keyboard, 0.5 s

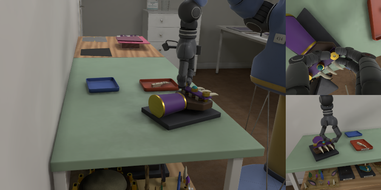R 158 325 994, 1 100 3, 27 -3 96, 11, tips 0 -18 157, 15 14 159, -15 17 159. Camera 1225, 1 34 94, 100 -3 0

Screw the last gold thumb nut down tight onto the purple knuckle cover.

> z9 thumb 0 -19 8 index 0 15 6 middle 0 18 8
